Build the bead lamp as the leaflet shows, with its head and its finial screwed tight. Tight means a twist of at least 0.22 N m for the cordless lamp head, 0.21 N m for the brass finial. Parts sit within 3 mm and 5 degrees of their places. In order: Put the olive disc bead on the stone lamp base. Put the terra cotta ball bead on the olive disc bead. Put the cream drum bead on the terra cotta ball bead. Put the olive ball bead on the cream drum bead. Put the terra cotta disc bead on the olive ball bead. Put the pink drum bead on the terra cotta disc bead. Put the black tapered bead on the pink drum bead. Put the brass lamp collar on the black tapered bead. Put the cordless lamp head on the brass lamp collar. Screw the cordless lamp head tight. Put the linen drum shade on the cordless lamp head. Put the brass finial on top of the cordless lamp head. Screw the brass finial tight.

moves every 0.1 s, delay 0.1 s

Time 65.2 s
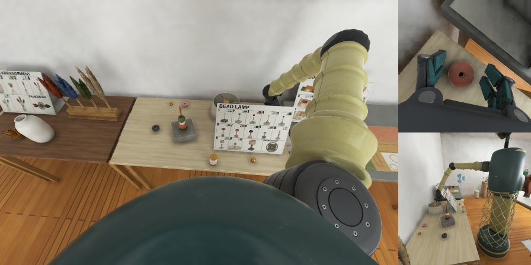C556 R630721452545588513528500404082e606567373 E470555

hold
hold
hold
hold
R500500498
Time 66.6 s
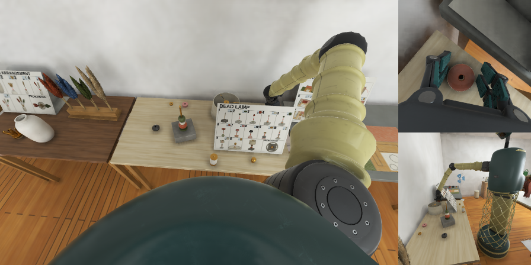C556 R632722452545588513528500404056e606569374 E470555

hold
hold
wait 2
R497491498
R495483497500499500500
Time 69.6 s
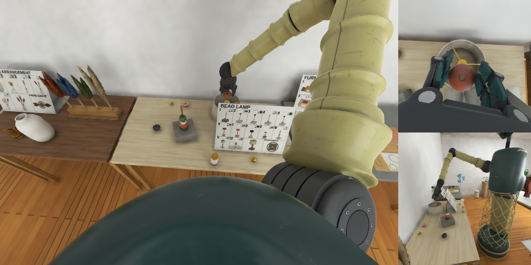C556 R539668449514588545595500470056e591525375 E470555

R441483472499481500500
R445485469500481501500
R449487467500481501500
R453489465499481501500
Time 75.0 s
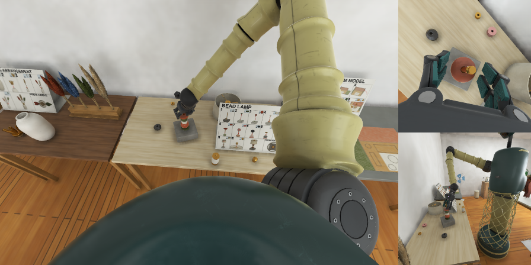C555 R477675411478588542589500546070e563530387 E470555

R507489488500501500500
R503491499
R500493507
R495495515501501500500
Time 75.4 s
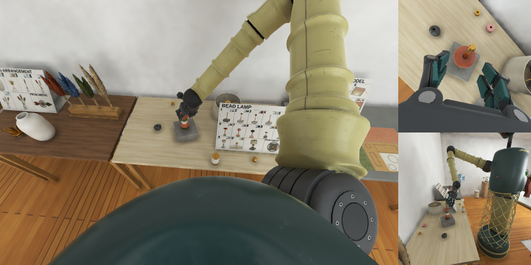C555 R481670405479588542589500545070e569527385 E470555

R491497522e486495500
R486498528501502500500
R482497531501502500500
R483498527501502500500
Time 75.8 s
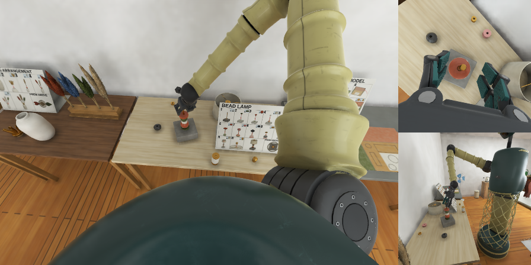C555 R477669414479588544590500544070e564524385 E470555

R487499522501501501500
R490499517501501501500
R491500517
R489503524502502500500
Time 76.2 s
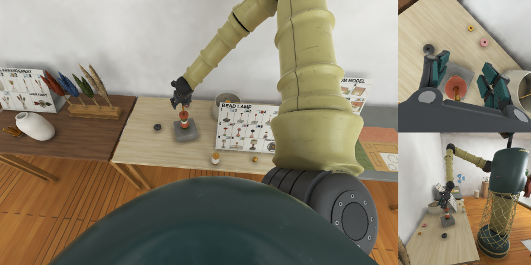C555 R471668425479587545591500542070e557524386 E470555

R489506532502502500500
R493512539502502501500e483513506
R498518543502502501500e485520508
R503520538502502501500e491522508
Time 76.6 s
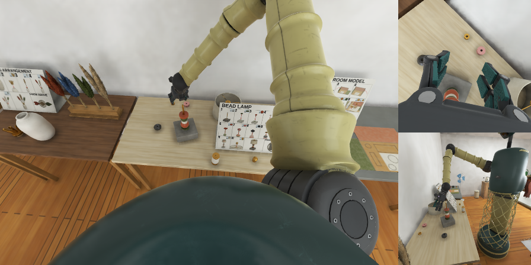C555 R467671438480586547592499539070e550528388 E470555

R506518530502502501500e496520506
R506513521e500517505
R505511514501501500500
R506511514
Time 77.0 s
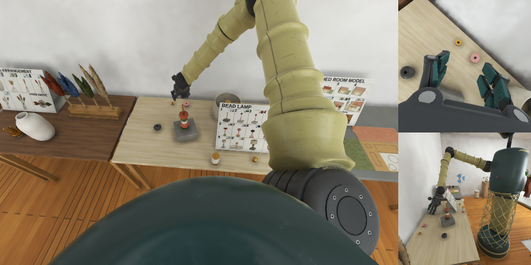C555 R468679452481585549593500537070e546536390 E470555

R507516517501501501500
R508523523501501501500
R509530528501502500500
R509537530502502500500
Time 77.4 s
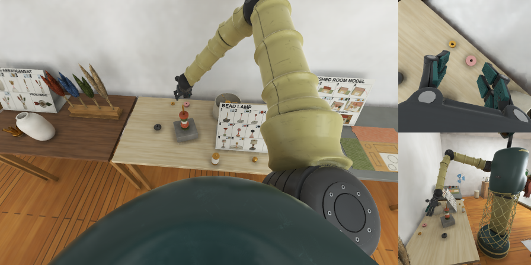C555 R471687460481584550594500535070e546543392 E470555

R507541528
R505540523502501501500
R502535517
R501526511501501500500
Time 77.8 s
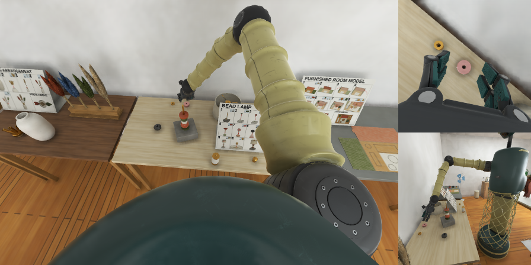C555 R474704472482583552594500533070e541560395 E470555

R499517507e492517500
R499508503e495509500
Re500503500
hold
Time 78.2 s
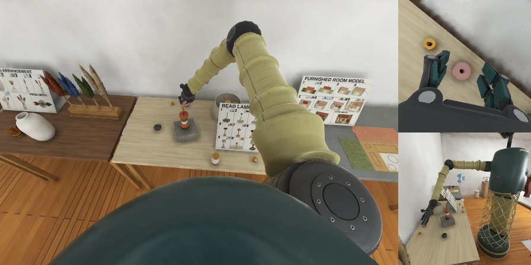C555 R474712476482583553595500532070e538569395 E470555

hold
R499505502
R497509505
R497513506
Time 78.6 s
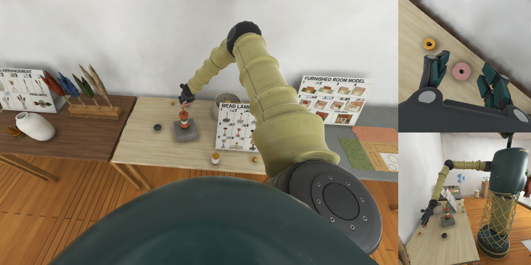C555 R474713476482583553595500532070e537569395 E470555

R498513506
R499513503
R499510501
R499506500
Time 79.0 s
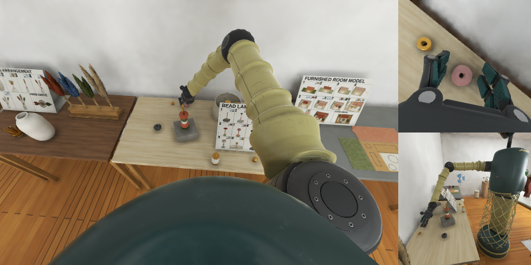C555 R473719479482583553595500532070e534575395 E470555

hold
hold
hold
hold
R500499500500500500468
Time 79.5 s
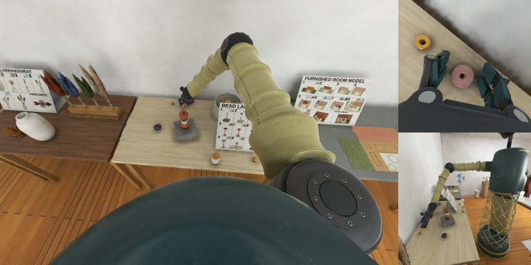C555 R473720479482583553595500532070e533577395 E470555

hold
hold
hold
R500500500
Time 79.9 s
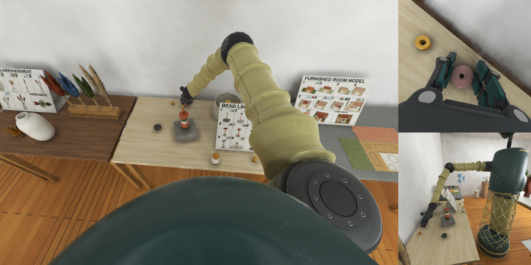C555 R473720479482583553595500532045e533577395 E470555

R500499500500500500493
hold
R500499499
hold
R500498499
R500492499
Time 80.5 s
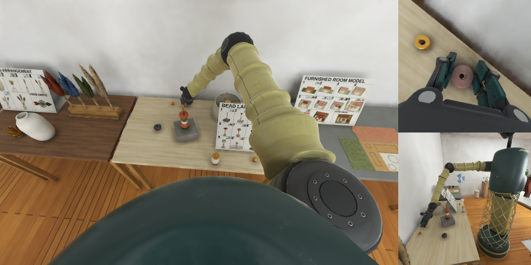C555 R473720479482583553595500532045e534577395 E470555

R500483498e503483501
R500474492
R500467485
R501460478500499500500
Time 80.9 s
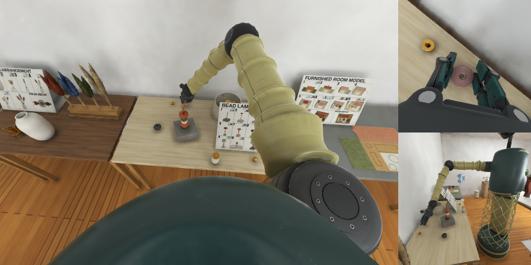C555 R474711476482583553595500532045e536570395 E470555

R502456471e526456497
R503452466500498500500e526453495
R502449464e525451492
R502449462499498500500e525454490
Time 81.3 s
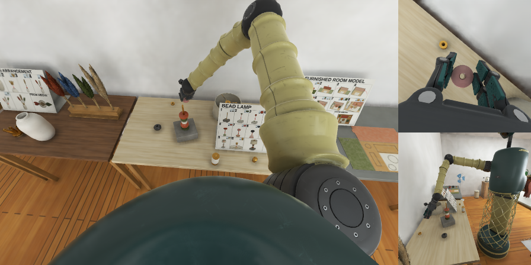C555 R474693464480582553594500535045e548553394 E470555

R503449461
R503451459499498499500
R502455459499498499500
R502461461
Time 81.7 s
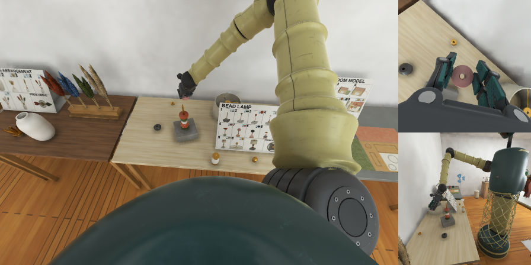C555 R476671447479582553593500537045e560534389 E470555

R502467465499499500500
R502475471
R502482476499499499500
R501488482500499499500e503485493
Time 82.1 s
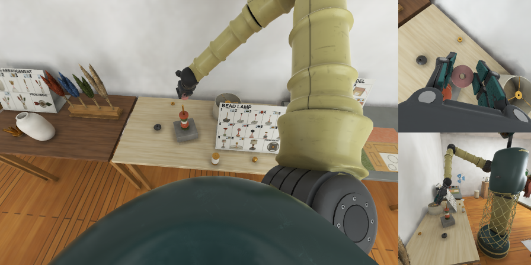C555 R477658433478583552592500539045e568522384 E470555

R500490486500499500500e503490495
R500489484
R502487479500499500500
R503486471
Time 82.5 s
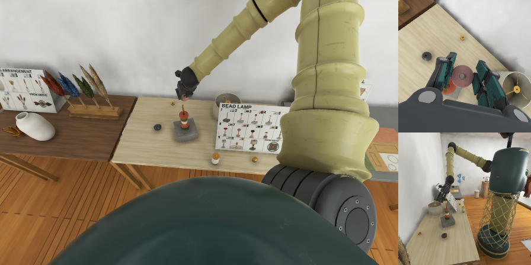C555 R478652424477583551592500540045e572517380 E470555

R502487465500499500500
R501493464499498500500
R501500469
R501506477500499499500
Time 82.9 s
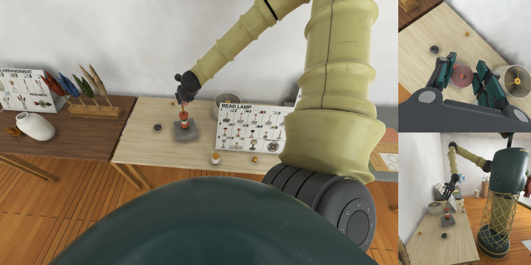C555 R479649412476583551591500542045e576515379 E470555

R501509485
R500506492
hold
R500500499
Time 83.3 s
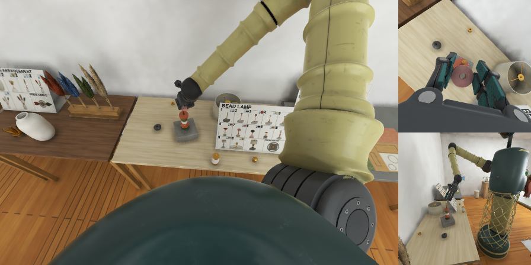C555 R479652406477583551591500542045e576517379 E470555

hold
hold
hold
R496500507
R493501514
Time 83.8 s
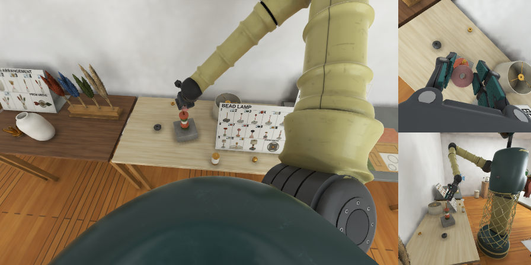C555 R479652406477583551591500542045e576517379 E470555

R491501519
R491502519
R494505513
R497508506e492503503
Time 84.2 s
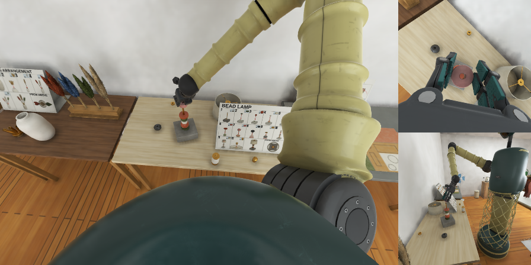C555 R475653414477583551591499542045e571518381 E470555

R498511502e494507504
R499515500
R500522500
R500528500
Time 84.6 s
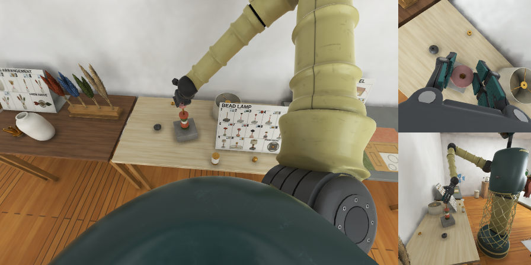C555 R475658415477583551591499542045e569523384 E470555

R500529499
R500527499
R500522499
R500515499
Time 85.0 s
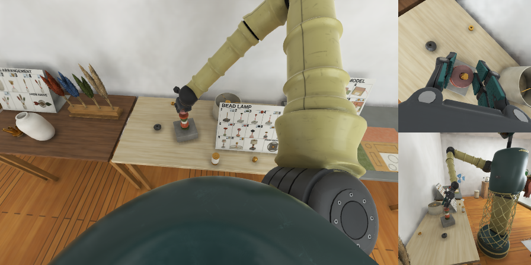C555 R475670415477583551591499542045e567531387 E470555

R500507499
hold
hold
R500501499499500500531
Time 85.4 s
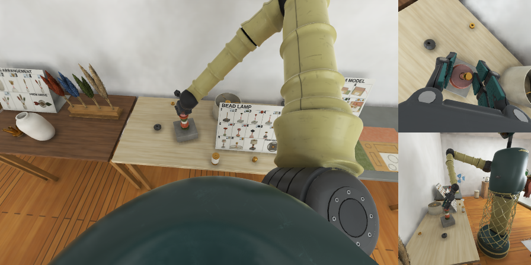C555 R475673415476583551591500542045e567535388 E470555

hold
R499500500
hold
hold
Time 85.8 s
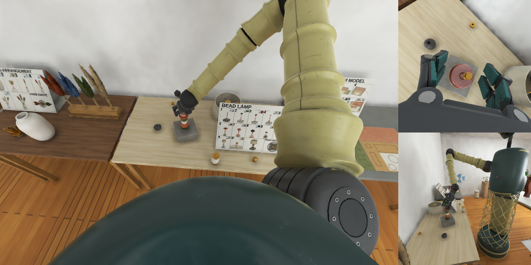C555 R475674415476583550591500542076e567535388 E470555

hold
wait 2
R503496493
R507492485
R510488478
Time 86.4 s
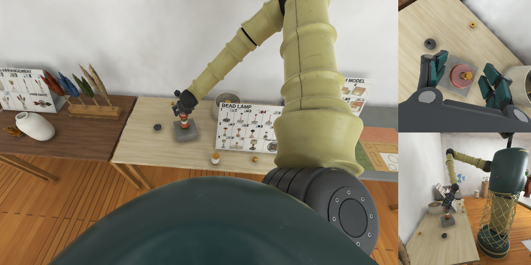C555 R476673413476583550591500542076e569534387 E470555

R510486474
R506488474e507491496
R499492477500499500500
R489498480
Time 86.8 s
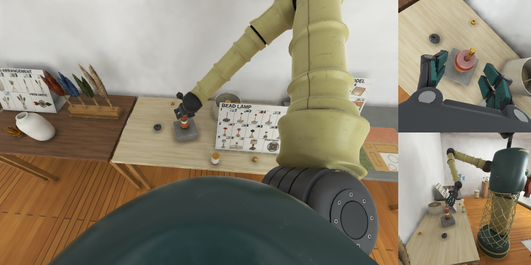C555 R479668404476583550590500543076e573531386 E470555

R479504482500499499500
R469507482500499499500
R462509480499498500500
R459510480499498500500
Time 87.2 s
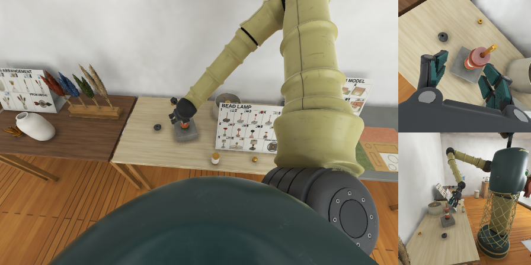C555 R469670394476583550590500544076e559534389 E470555

R460512483500498500500e453510506
R462517492500498500500
R463522502500497500500
R464529513499497500500
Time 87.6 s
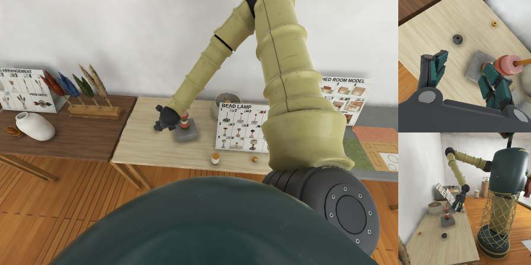C555 R454675389475584549589499546076e544538391 E470555

R465535523499497500500
R467539533
R471540539500497501500e473531502
R476538540500497501500e478528501
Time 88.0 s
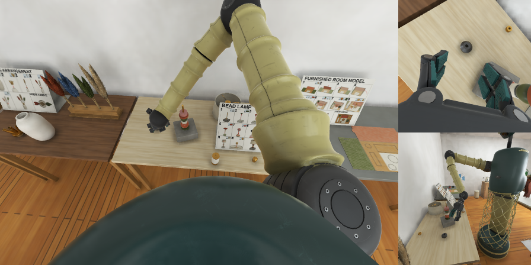C555 R438689398474584547587499549076e528549392 E470555

R481534538500497500500
R486529534500498500500
R489523528
R494517521500499500500
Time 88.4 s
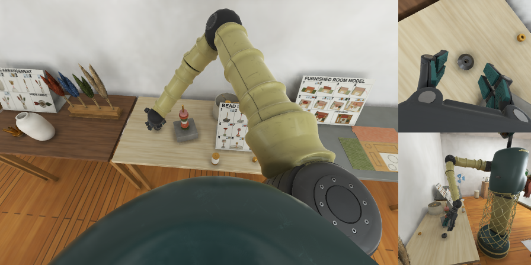C555 R429705414472585545585500553076e518561392 E470555

R496511515
R499505508
hold
hold
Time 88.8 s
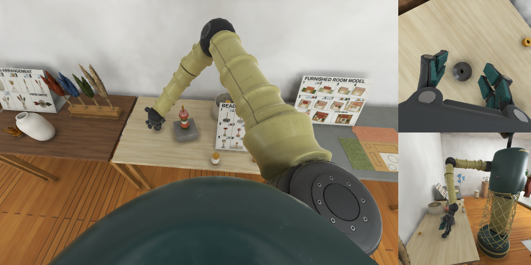C555 R427711420472585545585500553076e515565392 E470555

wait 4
R500500500
hold
hold
hold
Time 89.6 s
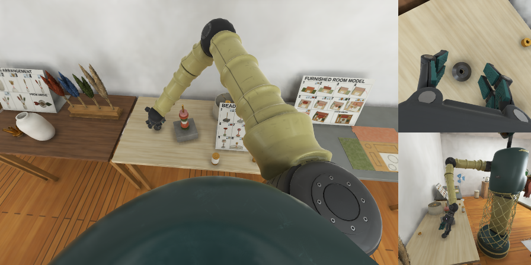C555 R427710421472585545585500553076e516566392 E470555

R499506503
R497513505
R497517505
R498518503
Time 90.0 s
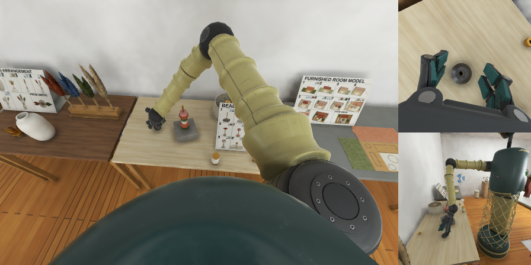C555 R426715422472585545585500553076e514570392 E470555

R499516502
R499514500
R499507500
hold
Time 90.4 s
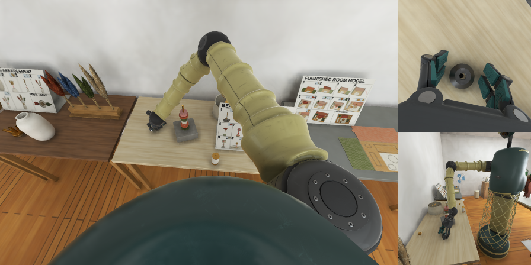C555 R425721423472585545585500553076e513575391 E470555

hold
R500500499
hold
hold
R500500500500500501468
